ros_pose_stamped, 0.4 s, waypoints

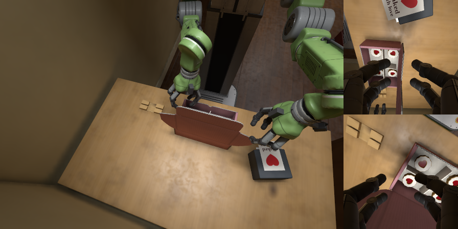R 489 -107 965, 18 -9 -98, -47 86 -17, 47, tips 19 -31 146, 18 31 146, -18 32 147, -18 -32 147. L 579 167 1052, 3 -25 -97, 100 5 2, 34, tips 18 25 146, 18 -25 147, -18 -25 147, -18 25 147. Base. Camera 821 -8 1561, -39 -19 -90, -31 95 -6
right_pose: {position: {x: 0.4894, y: -0.1070, z: 0.9649}, orientation: {x: -0.252, y: 0.962, z: -0.066, w: 0.078}}
right_gripper: {position: 0.0469}
right_thumb: {thumb_x: 0.0188, thumb_y: -0.0314, thumb_z: 0.1465}
right_index: {index_x: 0.0184, index_y: 0.0314, index_z: 0.1463}
right_middle: {middle_x: -0.0184, middle_y: 0.0317, middle_z: 0.1469}
right_ring: {ring_x: -0.0184, ring_y: -0.0320, ring_z: 0.1467}
left_pose: {position: {x: 0.5790, y: 0.1666, z: 1.0517}, orientation: {x: 0.686, y: 0.717, z: -0.077, w: 0.098}}
left_gripper: {position: 0.0343}
left_thumb: {thumb_x: 0.0183, thumb_y: 0.0252, thumb_z: 0.1462}
left_index: {index_x: 0.0184, index_y: -0.0251, index_z: 0.1469}
left_middle: {middle_x: -0.0184, middle_y: -0.0250, middle_z: 0.1465}
left_ring: {ring_x: -0.0184, ring_y: 0.0249, ring_z: 0.1467}
base: {forward: 0.0000, left: 0.0000, turn_left: 0.000}

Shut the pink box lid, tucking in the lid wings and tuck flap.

right_pose: {position: {x: 0.5132, y: -0.1492, z: 1.0247}, orientation: {x: -0.464, y: 0.881, z: -0.004, w: 0.095}}
right_gripper: {position: 0.0472}
right_thumb: {thumb_x: 0.0188, thumb_y: -0.0313, thumb_z: 0.1465}
right_index: {index_x: 0.0184, index_y: 0.0317, index_z: 0.1463}
right_middle: {middle_x: -0.0184, middle_y: 0.0314, middle_z: 0.1469}
right_ring: {ring_x: -0.0184, ring_y: -0.0323, ring_z: 0.1467}
left_pose: {position: {x: 0.5834, y: 0.1641, z: 1.0433}, orientation: {x: 0.705, y: 0.699, z: -0.082, w: 0.088}}
left_gripper: {position: 0.0347}
left_thumb: {thumb_x: 0.0183, thumb_y: 0.0254, thumb_z: 0.1462}
left_index: {index_x: 0.0184, index_y: -0.0254, index_z: 0.1469}
left_middle: {middle_x: -0.0184, middle_y: -0.0250, middle_z: 0.1469}
left_ring: {ring_x: -0.0184, ring_y: 0.0245, ring_z: 0.1466}
base: {forward: -0.0001, left: 0.0000, turn_left: 0.000}
